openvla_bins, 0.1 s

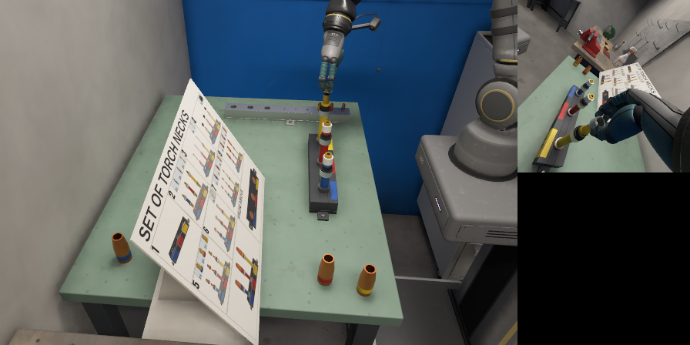R 161 -203 908, -4 82 57, -42 51 -75, 14, tips 13 26 105, 20 52 105, 5 53 105. Base. Camera 627, 0 -77 -64

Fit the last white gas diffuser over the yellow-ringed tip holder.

129 127 131 112 124 133 0 128 128 128 128 128 128 128 128 128 128 128 128
